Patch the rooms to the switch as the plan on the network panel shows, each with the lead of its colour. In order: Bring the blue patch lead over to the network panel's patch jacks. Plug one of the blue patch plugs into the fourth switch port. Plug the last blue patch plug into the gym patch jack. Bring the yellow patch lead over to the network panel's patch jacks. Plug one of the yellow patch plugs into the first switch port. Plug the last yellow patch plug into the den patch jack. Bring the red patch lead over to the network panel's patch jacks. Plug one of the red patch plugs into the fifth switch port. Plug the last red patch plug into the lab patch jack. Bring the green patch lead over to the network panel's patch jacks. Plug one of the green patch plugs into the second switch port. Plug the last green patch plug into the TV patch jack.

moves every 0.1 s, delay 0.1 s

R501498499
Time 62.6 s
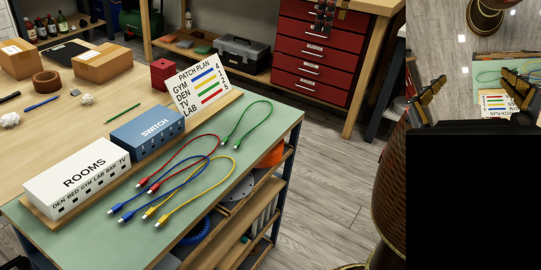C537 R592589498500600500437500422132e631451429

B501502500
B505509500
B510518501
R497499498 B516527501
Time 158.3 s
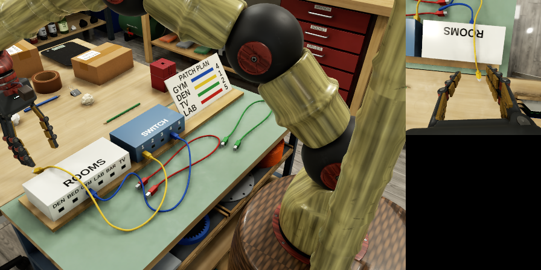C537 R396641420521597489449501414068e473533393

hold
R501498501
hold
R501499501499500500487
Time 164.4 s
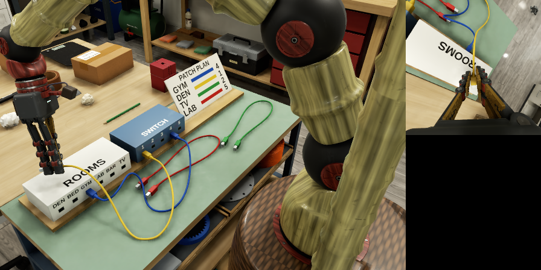C537 R415638402511596474498474404013e491515388

R541505463513484514500
R536513467510487512500
R526521476506491509500
R514526487503495505500
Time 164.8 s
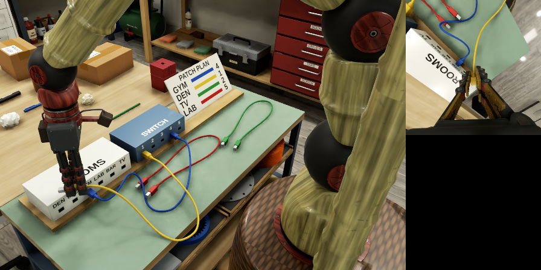C537 R431641387494600494524496403013e511502373

R502527497501498502500
R496523503
R495516505500500501500
R498508504
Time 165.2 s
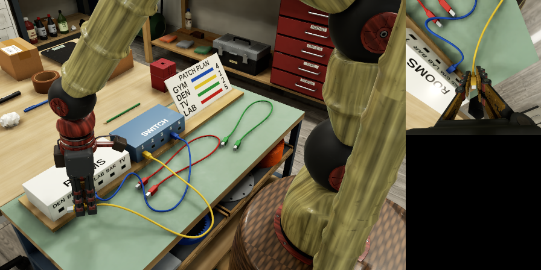C537 R434652385490599497528500404013e509505372

R501502502
hold
R501498500
hold
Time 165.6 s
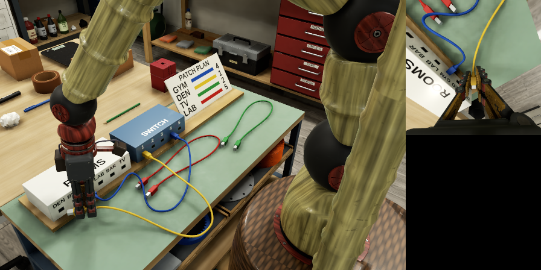C537 R433655385489599497528500404013e507506373

hold
R500499499500505500500
R499499497500512501500
R497499494500521501500
R496500492500529502500
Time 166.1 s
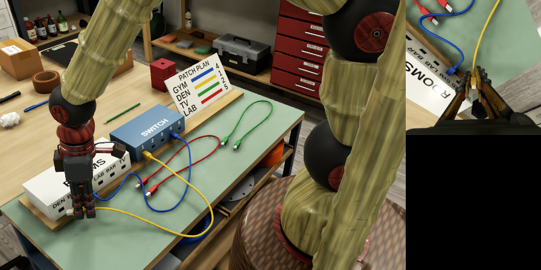C537 R432655385489599498521500402013e507507372

R494501491500535502500
R494501491500537503500
R494500491500536503500
R496500491500534502500
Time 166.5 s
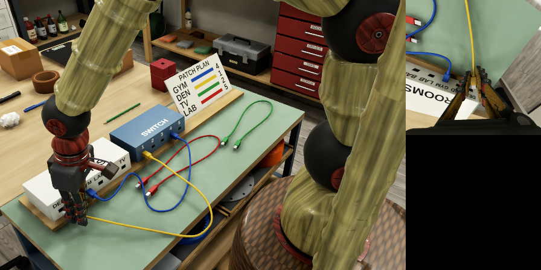C537 R430656382487599504475501403013e505507369

R497500493500526501500
R498499496500518501500
R500499499500509501500
R501498500
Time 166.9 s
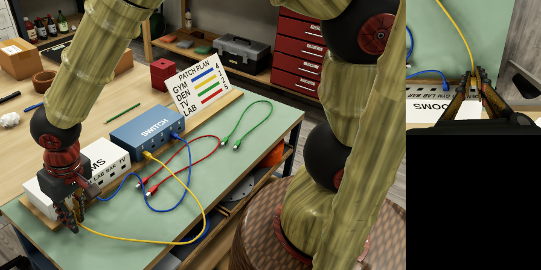C537 R428656379487599509441500419013e504508366

hold
hold
R500499501
R498500503
R495500505
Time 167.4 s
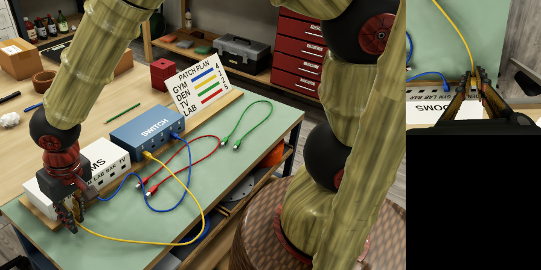C537 R427657379487599510439500421013e503508366

R494500506
R495500506
R496499505
hold
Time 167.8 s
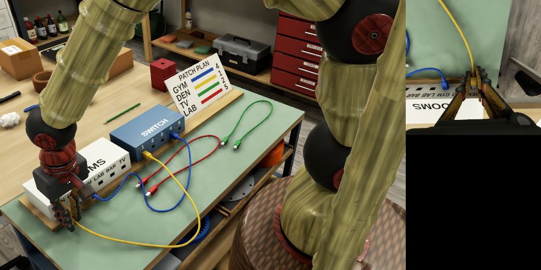C537 R425657381487599510439500421013e502509367

R498498502
hold
hold
R498498502
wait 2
R498498502
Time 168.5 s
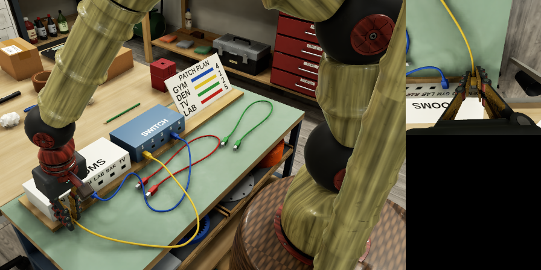C537 R425657381488599510439500421013e501510367

R498497502499500498500
R498496503497500496500
R498495503496499495500
R499495502496499496500
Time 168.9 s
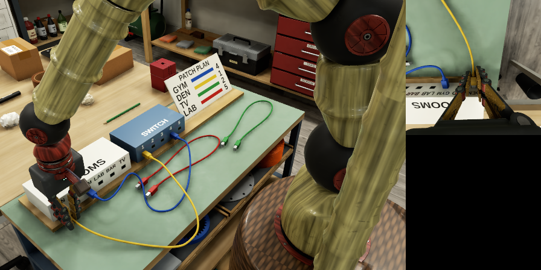C537 R424657382493600506440501420013e499510369

R500497502499498500500
R501499501504498505500
R501501500507499509500
R501501500507501510500
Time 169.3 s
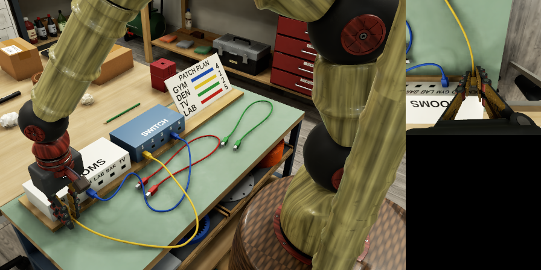C537 R424657382491599508441501419013e499510369

R500502500506502509500
R499502500505503507500
R499501500502504503500
R499500500498504498500
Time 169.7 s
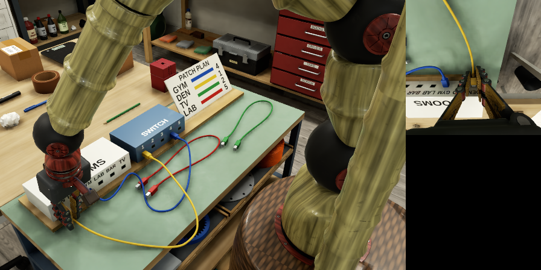C537 R425658382480597516440501420013e503510366

R499499500495502495500
R500498501495499494500
hold
R500500501499499499500
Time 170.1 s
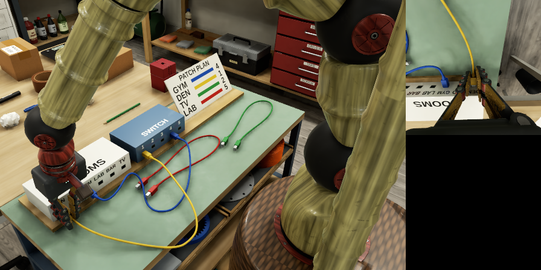C537 R424657382487599511438501421013e501509367

hold
hold
R500500501
R499500502
R497500504
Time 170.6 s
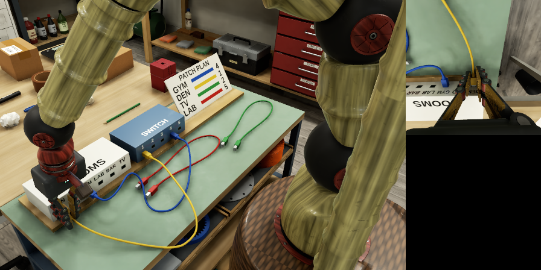C537 R424657382487599511439501421013e501510367

R495499505
R495499505
R494499505499500500500
R495498505498500498500
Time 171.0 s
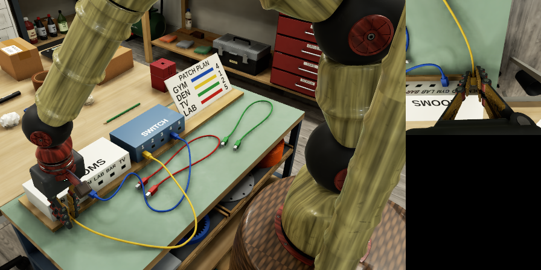C537 R424657382488599510439501421013e500510368

R495497505497498497500
hold
R497498504501498502500
R498500503505499507500
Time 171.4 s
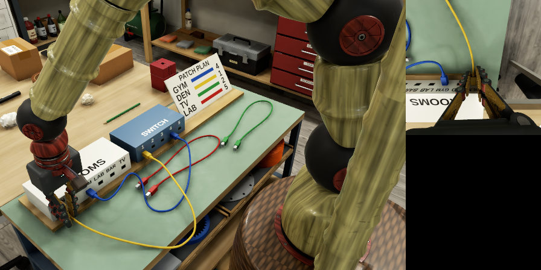C537 R423657383492600506440500420013e498511369

R497501503507501509500
R497501502505503507500
R496500502501505502500
R496499502499503499500
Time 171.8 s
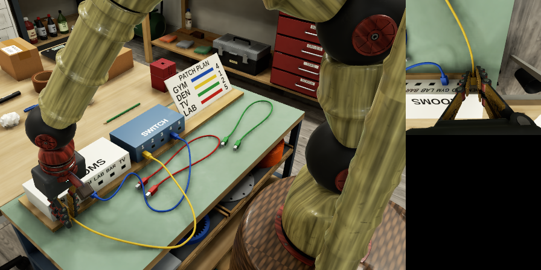C537 R423657383484598513440501420013e501510367

R497499503498500498500
R497499503498499498500
R497499503
hold
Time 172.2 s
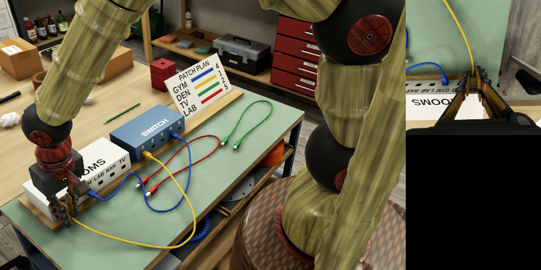C537 R423657383488599510439501421013e500510368

hold
R498500502500500501500
R499500501
R500500500
R501499499500500501510
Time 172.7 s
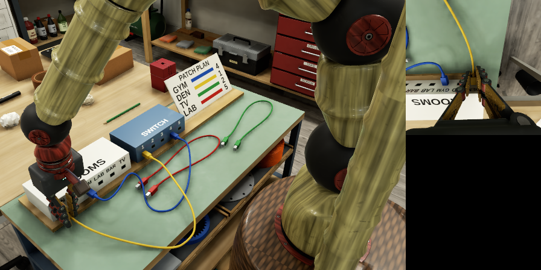C537 R423657383488599510439500421013e500510368

R501499499500500500509
hold
hold
hold
